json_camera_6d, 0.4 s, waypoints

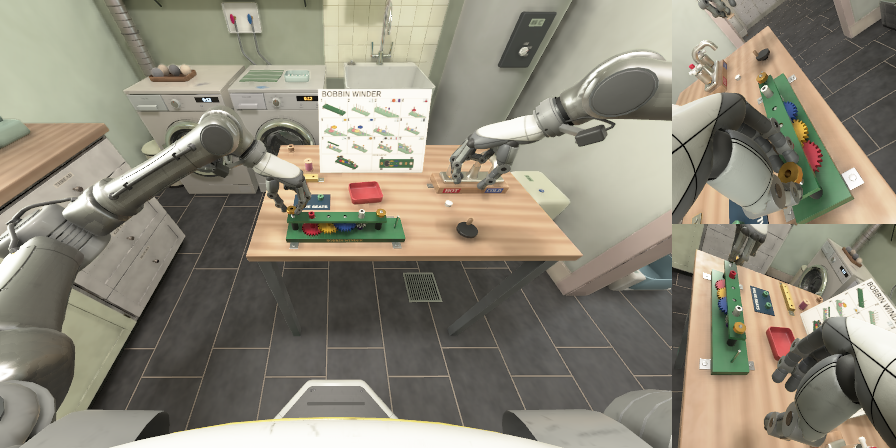R 303 -99 503, 0 67 75, -82 -43 38, 32, tips 15 27 135, 26 75 136, 6 75 135, -11 44 71. L -118 -43 590, 0 69 72, -100 3 -3, 18, tips 16 -32 134, 26 -66 136, 7 -67 136, -11 -46 61. Base. Head 0 48. Camera 511, 0 -67 -75
{"right": {"position": [0.303, -0.099, 0.503], "rotation": [-0.570, 0.612, -0.549, -0.822, -0.426, 0.379], "gripper": 0.032, "thumb": [0.015, 0.027, 0.135], "index": [0.026, 0.075, 0.136], "middle": [0.006, 0.075, 0.135], "ring": [-0.011, 0.044, 0.071]}, "left": {"position": [-0.118, -0.043, 0.590], "rotation": [0.039, 0.720, -0.693, -0.999, 0.030, -0.025], "gripper": 0.018, "thumb": [0.016, -0.032, 0.134], "index": [0.026, -0.066, 0.136], "middle": [0.007, -0.067, 0.136], "ring": [-0.011, -0.046, 0.061]}, "base": [0.000, 0.000, 0.000], "head": [-0.001, 0.838]}

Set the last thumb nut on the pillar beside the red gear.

{"right": {"position": [0.303, -0.099, 0.503], "rotation": [-0.570, 0.612, -0.548, -0.822, -0.426, 0.379], "gripper": 0.032, "thumb": [0.015, 0.026, 0.135], "index": [0.026, 0.075, 0.136], "middle": [0.006, 0.074, 0.135], "ring": [-0.011, 0.044, 0.071]}, "left": {"position": [-0.118, -0.034, 0.599], "rotation": [0.039, 0.754, -0.655, -0.999, 0.031, -0.024], "gripper": 0.003, "thumb": [0.017, -0.044, 0.131], "index": [0.024, -0.059, 0.134], "middle": [0.007, -0.063, 0.134], "ring": [-0.011, -0.046, 0.061]}, "base": [0.000, 0.000, 0.000], "head": [-0.002, 0.838]}
